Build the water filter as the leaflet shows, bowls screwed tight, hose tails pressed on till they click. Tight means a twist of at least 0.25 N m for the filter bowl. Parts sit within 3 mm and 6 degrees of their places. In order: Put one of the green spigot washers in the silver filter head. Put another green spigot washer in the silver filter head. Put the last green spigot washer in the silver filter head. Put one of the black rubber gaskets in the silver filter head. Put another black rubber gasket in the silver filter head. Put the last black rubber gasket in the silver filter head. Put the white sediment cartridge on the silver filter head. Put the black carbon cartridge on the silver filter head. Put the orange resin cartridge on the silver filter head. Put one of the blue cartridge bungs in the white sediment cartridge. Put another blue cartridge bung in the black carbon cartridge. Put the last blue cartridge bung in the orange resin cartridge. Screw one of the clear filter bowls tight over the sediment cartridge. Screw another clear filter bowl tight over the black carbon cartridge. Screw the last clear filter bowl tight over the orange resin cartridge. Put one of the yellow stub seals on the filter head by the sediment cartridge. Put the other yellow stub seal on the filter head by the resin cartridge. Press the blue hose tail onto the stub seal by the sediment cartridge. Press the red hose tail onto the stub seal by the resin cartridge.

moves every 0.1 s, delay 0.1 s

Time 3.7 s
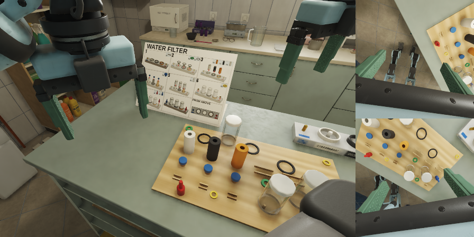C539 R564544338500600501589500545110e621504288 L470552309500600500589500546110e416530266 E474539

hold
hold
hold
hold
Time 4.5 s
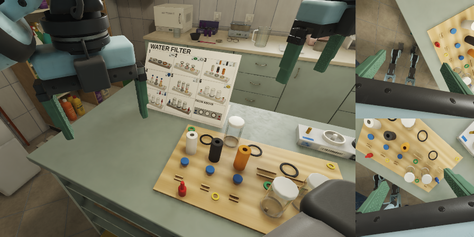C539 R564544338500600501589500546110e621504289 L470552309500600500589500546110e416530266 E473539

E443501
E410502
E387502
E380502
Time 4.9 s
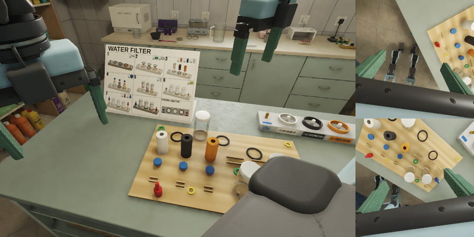C539 R526543352499600501569500572110e596504324 L447552295500600500569500572110e409530237 E455539

E390502
E416502
E451501
hold
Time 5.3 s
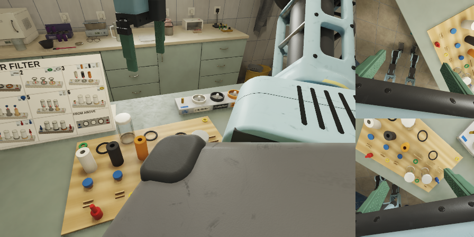C540 R476543352499600500535500594110e552504354 L426552268500600500535500594110e415530200 E432540

hold
hold
hold
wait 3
R500500502
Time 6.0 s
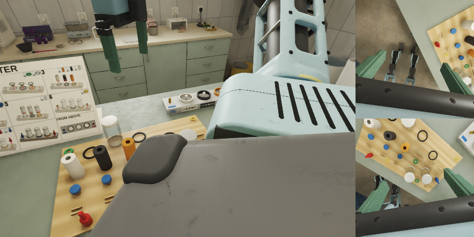C540 R473543352499600500533500594110e549504355 L425552266500600500533500594110e416530198 E430540

R501500505499501501500
R503501509498503503500
R504502513498504504500
R505503518497505504500e510512505
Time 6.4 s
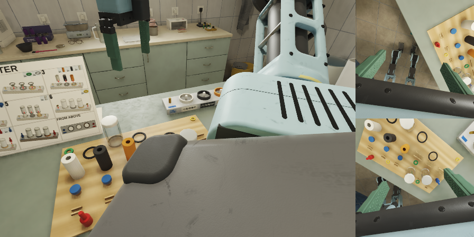C540 R474544355495600498536503593110e551508357 L425552266500600500533500594110e416530198 E430540

R505505521496506505500e511515505
R506507524496507506500e512520507
R506510526495507506500e512526509
R505513527494507507500e511528509
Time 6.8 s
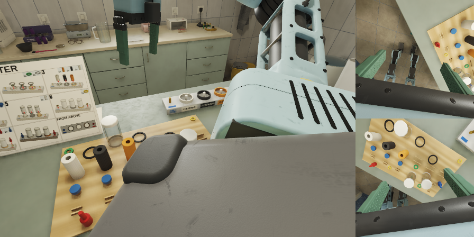C540 R476546366486599492545514588110e556516360 L425552266500600500533500594110e416530198 E430540

R504519528493507507500e510532509
R502522527493507507500
R498527525493506506500
R493531522492505505500
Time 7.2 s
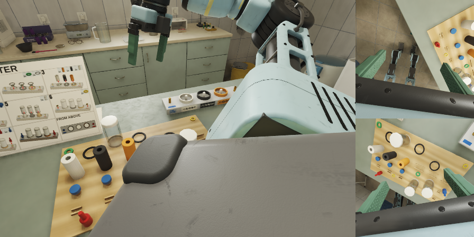C540 R476556378474595483551529581110e558532365 L425552266500600500533500594110e415530198 E430540

R488534519492504505500e489539510
R482536514492503505500e483542509
R475537508492501504500e478540509
R469537503493499503500e470537507
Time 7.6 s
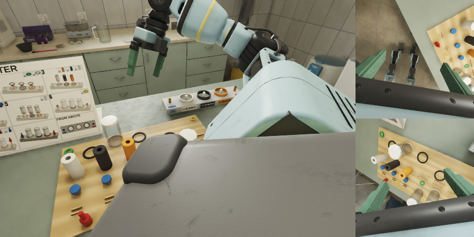C540 R469571384467590471552543574110e552549368 L426552266500600500533500594110e416530198 E430540

R460535497494497502500e463534505
R455534491496496501500e460528503
R452527486498495501500e457521501
R450522481499493500500e452515499
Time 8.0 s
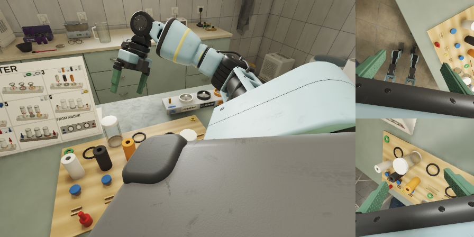C540 R450585381467587463546549574110e534562370 L425552266500600500533500594110e416530198 E430540

R449516478501492499500e451509496
R449511475503492499500e451503494
R450505473505492499500e451497492
R454501473507492498500e453494489
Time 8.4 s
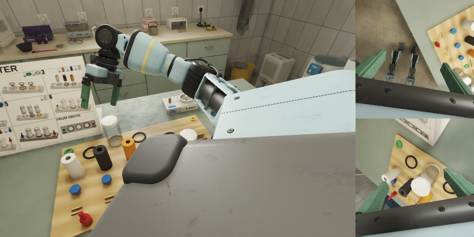C540 R427590370474589462537545581110e512564367 L426552266500600500533500594110e416530198 E430540

R459498474509492496500e455489487
R463494476510493496500e459484486
R467490478511494496500e463484484
R472488481511495496500e467482484
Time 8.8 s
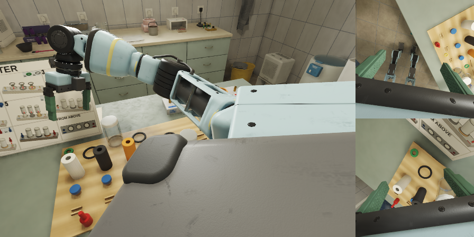C540 R411588359483595474530531590110e493558360 L425552266500600500533500594110e416530198 E430540

R479490485511497494500e471481484
R487490490511499492500e476483484
R492490492510500492500e479485485
R494491494509501494500e484487488
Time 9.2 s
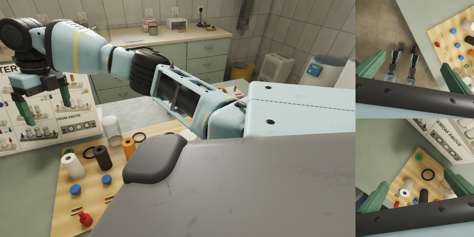C540 R404583353494599489530512595110e481550353 L425552266500600500533500594110e416530198 E430540

R495491496508501495500
R497493497506501496500
R498495498505501497500
R499497499
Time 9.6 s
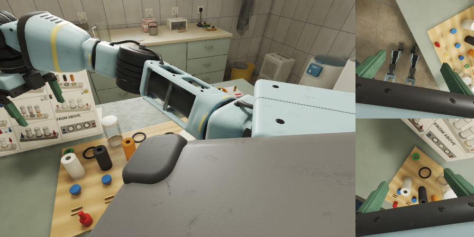C540 R402580352500600499532501595110e476546349 L425552266500600500533500594110e416530198 E430540

hold
hold
R500501500500500500460
R500508500500500500460
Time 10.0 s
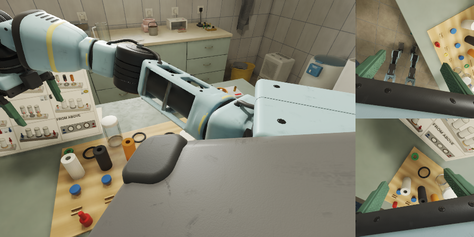C540 R402580352500600500532500595103e476546349 L425552266500600500533500594110e416530198 E430540

R500517500500500500460
R500528501500500500460
R500537501500500500467
R500543500
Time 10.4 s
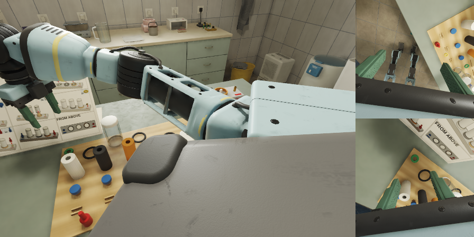C540 R402591352500600500532500595046e477552350 L425552266500600500533500594110e416530198 E430540

R501545500e506519503
R501542500e505516502
R501537500
R500528500
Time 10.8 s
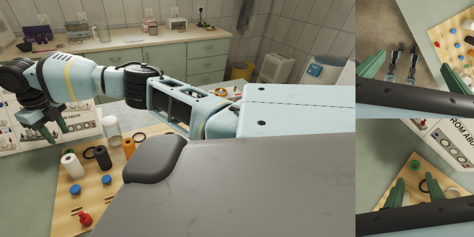C540 R402610352500600500532500595041e479560350 L425552266500600500533500594110e416530198 E430540

R500518500
R500508500
R500502500
hold
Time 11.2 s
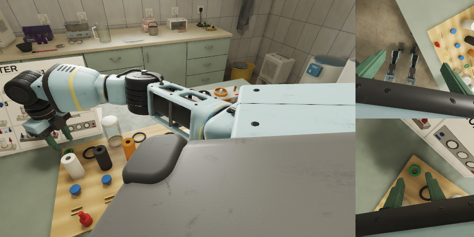C540 R402615352500600500532500595041e479563350 L425552266500600500533500594110e416530198 E430540

hold
R500507500
R500515500500499500500
R500519500
R500519501
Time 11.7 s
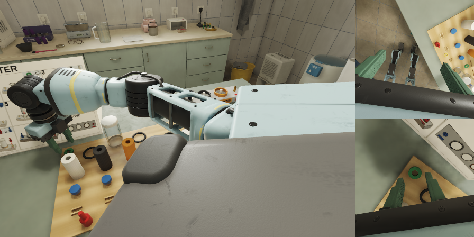C540 R402620352500600500531500595041e479565349 L425552266500600500533500594110e416530198 E430540

R500516501
R501512500
R500506499
hold
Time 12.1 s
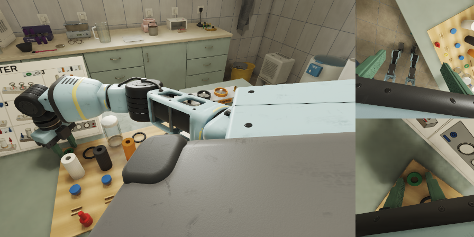C540 R402625352500600500531500595041e479568349 L425552266500600500533500594110e416530198 E430540

R500500500500500501483
hold
hold
hold
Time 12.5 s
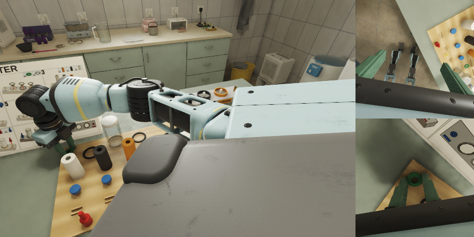C540 R402625352499600500531500595029e480568349 L425552266500600500533500594110e416530198 E430540

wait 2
R500490500
R500479500
R499466500
R501458501e499477505
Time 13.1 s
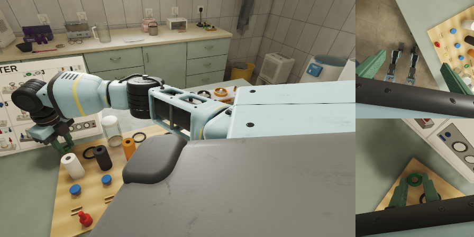C540 R402617352499600500531500595029e480564350 L425552266500600500533500594110e416530198 E430540

R509455507e507477510
R520459515
R530468521
R536477526500500499500
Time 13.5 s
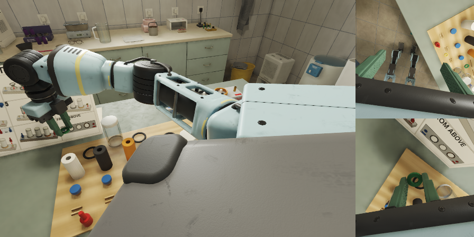C540 R410599358499600500531500595029e487557357 L425552266500600500533500594110e416530198 E430540

R539484528
R540489529
R542493529
R542494530
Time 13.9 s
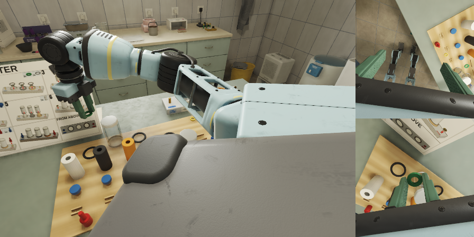C540 R428594371500600501531500595029e503555365 L425552266500600500533500594110e416530198 E430540

R542496530e539494512
R542498530
R542499530
R542501529
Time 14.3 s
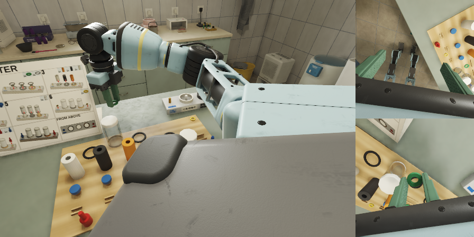C540 R447592384500600501531500595029e521553370 L425552266500600500533500594110e416530198 E430540

R542502529
R542502530
R542503530
R542505530
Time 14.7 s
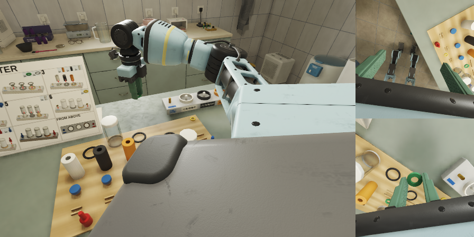C540 R465594398500600500531500595029e536552371 L425552266500600500533500594110e416530198 E430540

R542506529
R542506529
R542507529
R542509529
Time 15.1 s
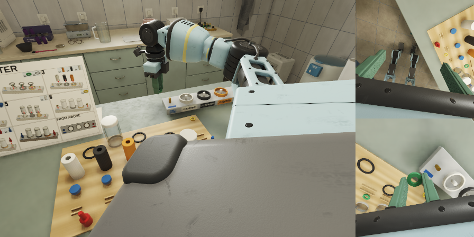C540 R484597411500600500531500595029e548550369 L425552266500600500533500594110e416530198 E430540

R542511529500500499500
R540512529
R537515526
R533517523
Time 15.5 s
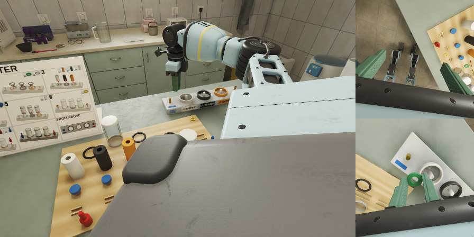C540 R501602424501600500531500595029e554549368 L425552266500600500533500594110e416530198 E430540

R522517515
R510515507
R503509502
hold
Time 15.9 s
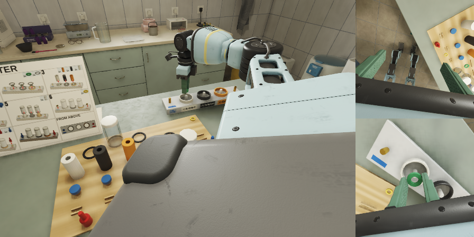C540 R507609428501600500531500595029e555550368 L425552266500600500533500594110e416530198 E430540

hold
hold
R501506499
R502511499500500501500
R502513499
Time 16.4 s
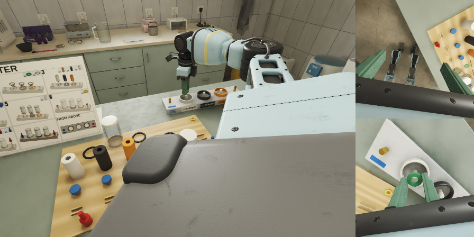C540 R507611428501600500531500595029e555549368 L425552266500600500533500594110e416530198 E430540

R501513500
R500513500
R499512500
R500511500
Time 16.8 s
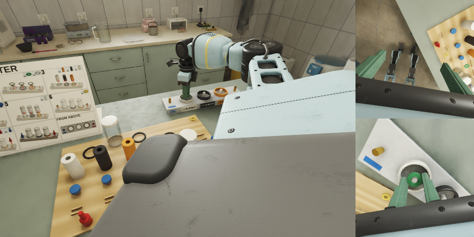C540 R508616428500600500531500595029e555550368 L425552266500600500533500594110e416530198 E430540

R500510500
hold
hold
hold
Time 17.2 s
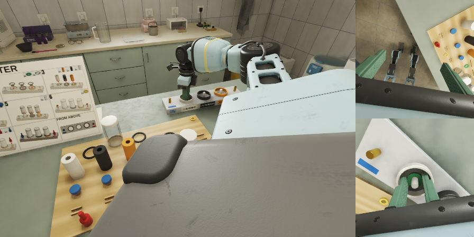C540 R508619428500600500531500595028e555551368 L425552266500600500533500594110e416530198 E430540

R500500500500500500514
R500500500500500500505
hold
hold
